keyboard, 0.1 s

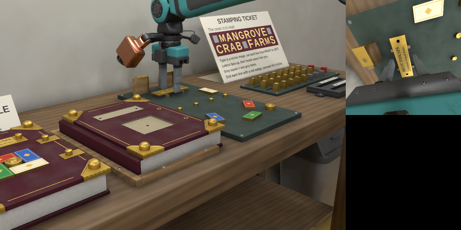R -10 293 1109, 0 100 0, 67 0 -74, 48. Base. Camera 315, 0 32 95, 100 1 0

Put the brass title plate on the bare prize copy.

> x16
